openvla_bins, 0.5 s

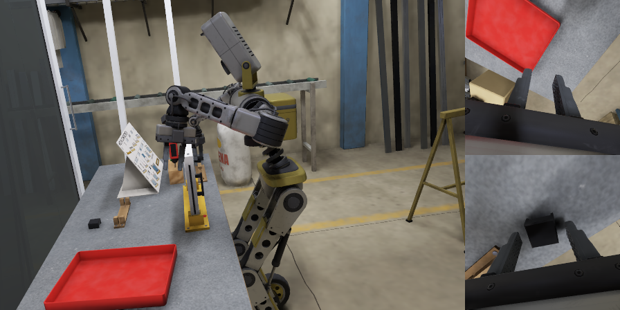R -194 7 2208, 8 95 30, 34 -31 89, 65. L -179 34 1164, -11 98 15, 94 5 32, 32. Base. Camera 1436, -8 -95 -31

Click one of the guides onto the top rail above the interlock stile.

129 133 129 128 128 128 57 128 128 128 128 128 128 74 128 128 128
